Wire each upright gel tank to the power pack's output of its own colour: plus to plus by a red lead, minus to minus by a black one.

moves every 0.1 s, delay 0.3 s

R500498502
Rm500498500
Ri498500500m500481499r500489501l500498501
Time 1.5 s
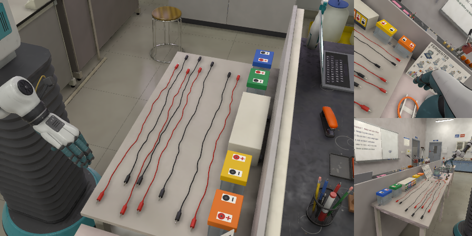C542 R424680414500600500594500467096t515488623i521606624m504606625r487607622l472604602e340579409

Ri496500500m500456485r500458494l502476507
R499499501i495500500m502446462r502437467l506446496
Rm502461457r503451448l507440468
Ri498500500m502484471r502479458l505464455
Rl501490466
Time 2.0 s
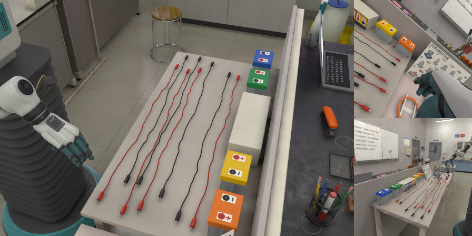C542 R424680414500600500594500467085t515488623i518605624m504570616r487575619l473587608e340579410

Rm500499494l500501485
Rm500500495r500500498
R500498501r500500498l500501497
R500498500r500500498
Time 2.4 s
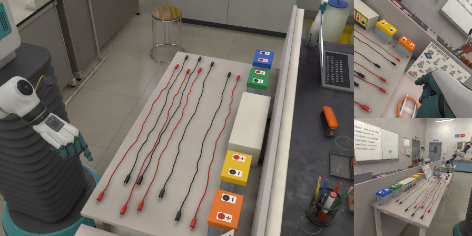C542 R424680414500600500594500467072t515488623i515605624m506544579r490539570l478538564e340579409

R499497498500501499500r500500498
R497496496501502498500
R495495495502503497500r500501499l501500500
R494494493502503497500r500501499
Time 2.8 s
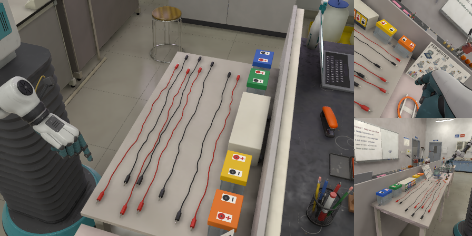C542 R424680414500600500594500467072t515488623i515606624m506544574r490539568l478539560e340579409

R493494492503504497500
R492494491503504496500
R491494490504505495500
R491495490505505495500
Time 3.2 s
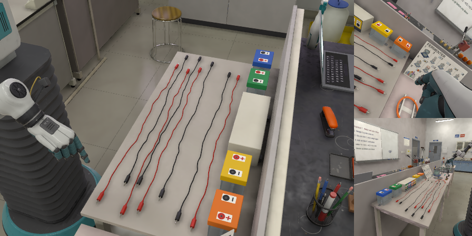C542 R422679411504600503593498463072t515488623i515606624m506544574r490540567l479539560e334582407

R490496492506505495500
R490498494506504495500
R490499496506504495500
R491500498507504494500
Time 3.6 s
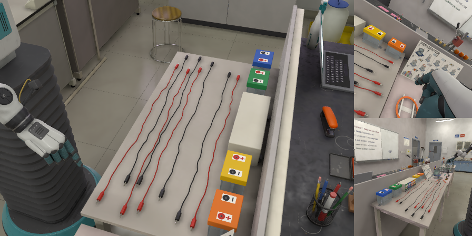C542 R419677407510599509590495457072t515488623i515606624m506544574r490540567l479539560e323589402

R492501500508504494500
R494502504509503494500
R496503507509501494500
R498503510509501494500
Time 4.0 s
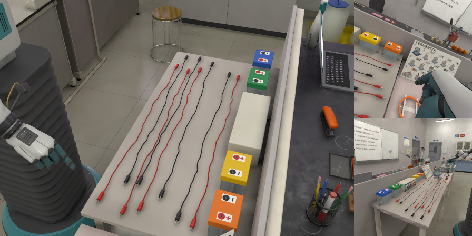C542 R415677405519597517587492451072t515488623i515606624m506544574r490540567l479539560e311603398

R500503513509500494500
R502503517509499493500e486552509
R504502519509498493500e490554511
R506501521509498493500e493552514
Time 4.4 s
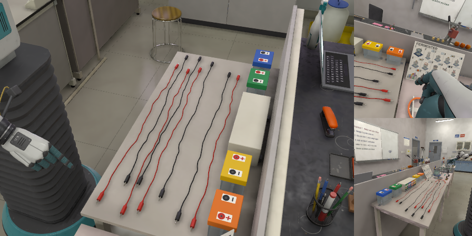C542 R414678408527592529585491448072t515488623i515606624m506544574r490540567l479539560e301621398

R507500522509497493500e498546513
R508499523508496493500e501541514
R509497522507496494500e504537514
R509496521506496494500
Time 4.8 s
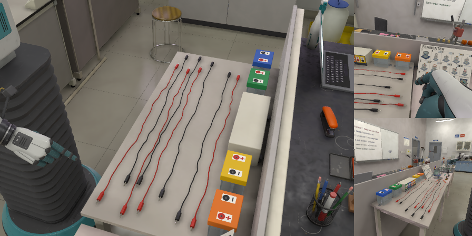C542 R415679415534585541585490449072t515488623i515606624m506544574r490540567l479539560e296641402

R509496520506496494500
R508495519505497494500
R507494516504497495500
R506495514503497496500
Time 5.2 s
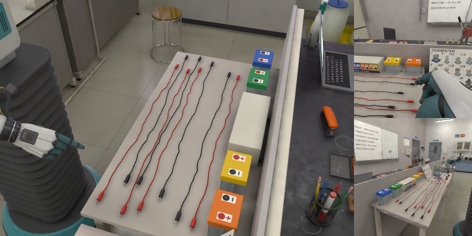C542 R418678424539577551587487453072t515488623i515606624m506544574r490540567l479539560e298658408

R505496511503498497500
R504497508502499498500
hold
hold
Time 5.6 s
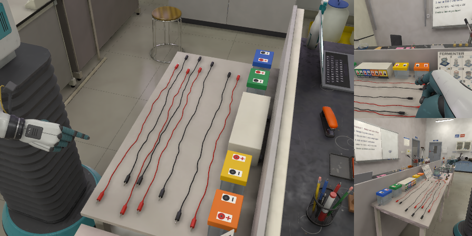C542 R420676430541571557588484456072t515488623i515606624m506544574r490540567l479539560e300667413

hold
hold
R501499502
R502498503
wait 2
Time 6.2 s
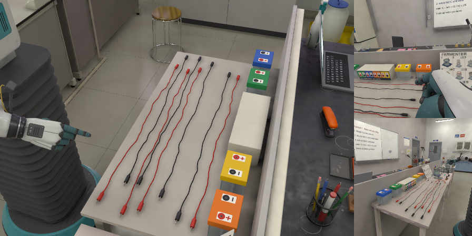C542 R421676431542570558588483456072t515488623i515606624m506544574r490540567l479539560e301669414

hold
hold
B502501504
B504503510
B508505519
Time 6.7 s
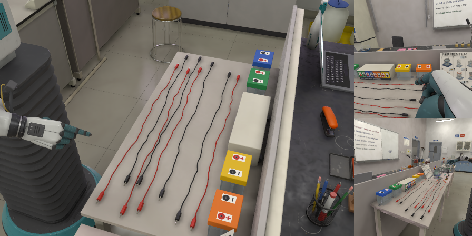C542 R421676432542570558588483456072t515488623i515606624m506544574r490540567l479539560e302670415

B512507527
B515510536
B518512543
B521515551
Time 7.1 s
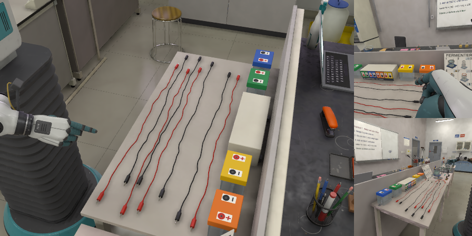C542 R426675436540570559590483459072t515488623i515606624m506544574r490540567l479539560e306670415

B525516557
B527519565
B529520569
B531522575
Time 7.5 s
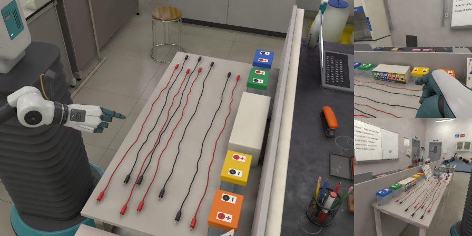C542 R446675451532570564594483471072t515488623i515606624m506544574r490540567l479539560e328671414

B532523579
B533524582
B535525585
B536525586
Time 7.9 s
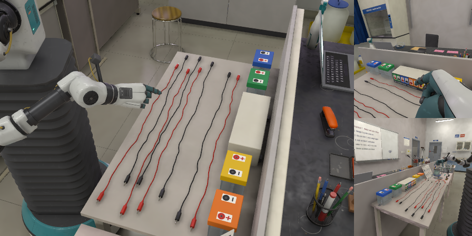C542 R473675480518570569598483491072t515488623i515606624m506544574r490540567l479539560e363671420

B536526587
B536526588
B536526588
B534525586
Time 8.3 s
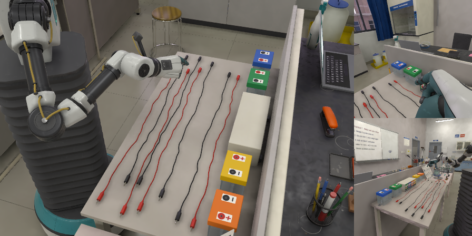C542 R496676520501570571598484515072t515488623i515606624m506544574r490540567l479539560e403671435

B534525584
B533524580
B531523576
B529521572
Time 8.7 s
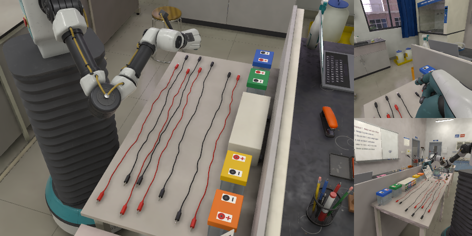C542 R508676567483570569591484539072t515488623i515606624m506544574r490540567l479539560e440671461

B527519566
B525517560
B523515554
B520513547
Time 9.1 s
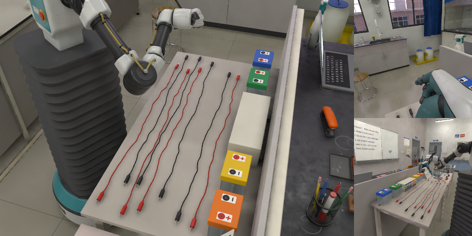C542 R509676609469570564580484557072t515488623i515606624m506544574r490540567l479539560e466670491

B517511539
B513508531
B509506523
B506504514
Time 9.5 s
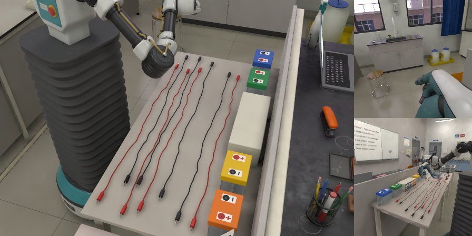C542 R505676637459570559571484569072t515488623i515606624m506544574r490540567l479539560e480670516

hold
hold
hold
hold
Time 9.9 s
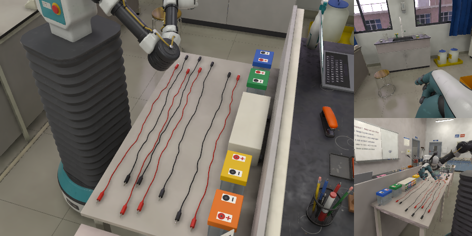C542 R502676648456570556567484573072t515488623i515606624m506544574r490540567l479539560e485670527

hold
hold
R503504500498502500500t500505501i500495501
R507509497497504500500t500512502i500489502
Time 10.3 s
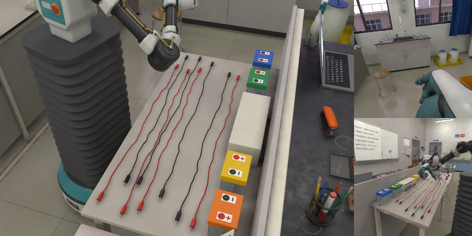C542 R502676647456570556567484573072t515488623i515606624m506544574r490540567l479539560e485670528

R514518493494507499500t500514501i500486500
R520526490492510499500t500511498i500487494
R527533486489513499500t500510492i500488488
R531537484488515499500t500512484i500488484
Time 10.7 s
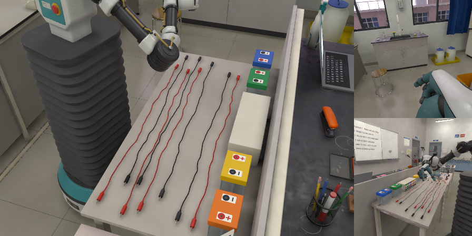C542 R504678646458571556569485571059t515496625i515597625m506544574r490540567l479539560e485671528

R533538481487516498500t501510485i501490489
R532538480487517499500t501511490i501490495
R532536478487517499500t501511496i501491499
R531535477488518499500t501510499i501494500
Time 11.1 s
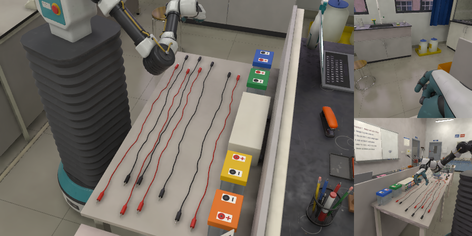C542 R516692640469580551581494559033t516513613i516578610m506544574r490540567l479539560e481675528

R530533477488517498500t501508500i501495500
R529532476488517499500t500501499i501494498m500500499r500500499l500500499
R529531476488517499500t499497500i500497500m501500500l500499500
R528531475488518499500t500500499m500500501
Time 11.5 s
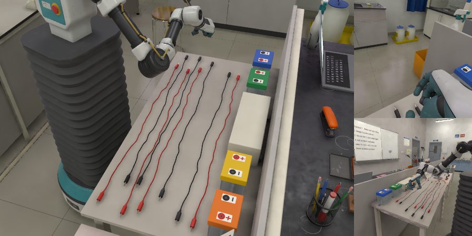C542 R529707631481588543592501539016t517525607i517568608m506544574r490540567l479539560e475682532

R527530476488518499500t501503500m500500501l500500501
R526528476488518499500t501509497i502491496m500500498r500500498l500501499
R525526477488517499500t500502500i500500499m500500499r500500501l500501500
R524526477487517499500m500500501r500500501
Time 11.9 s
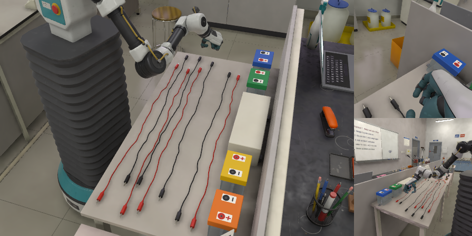C542 R541720621491594532599504516013t517526606i517565608m506544574r490540566l479539559e472687538

R523525480487517499500i499505502m500500501l500500501
R522524482487516499500
R519523486489514499500
R517523488490512499500
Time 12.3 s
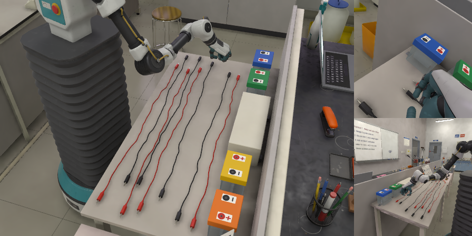C542 R552731611497598517600505492009t517530606i518564607m506543574r490540566l478540559e470691547

R513523492492509499500
R509521495495506499500
R505516498
R502511499499501500500
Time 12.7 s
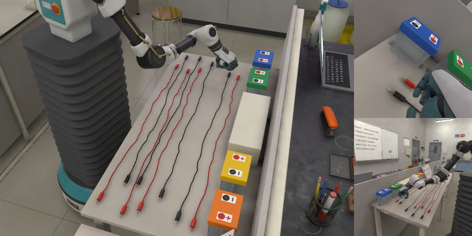C542 R560741605500600503596501473010t517529606i518565608m506544574r490540566l478539560e471692559

hold
hold
R499498500
hold
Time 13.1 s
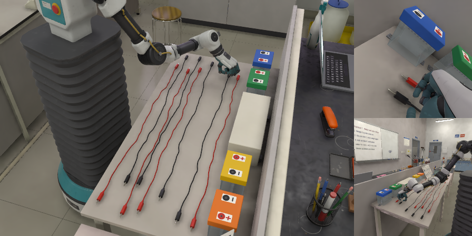C542 R562748604500600500595500470010t517529606i518565608m506544574r490540566l478539560e471692565

hold
hold
hold
R499497499
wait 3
R500501500i500499500
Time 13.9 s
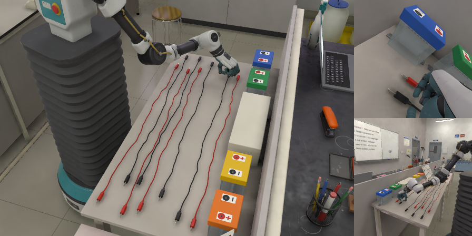C542 R562748604500600500595500470010t517529606i518565608m506544574r490540566l478539560e471692566

R502505500500501499500t500503499i500497499m500500499r500500499l501500499
R502509500t500501500i500499500m499500500r500500499l501500500
R501511500t501504499i501497499m500500499l500500499
R500510500t500500501i500500501m500500501r500500501l500499500
R500507500
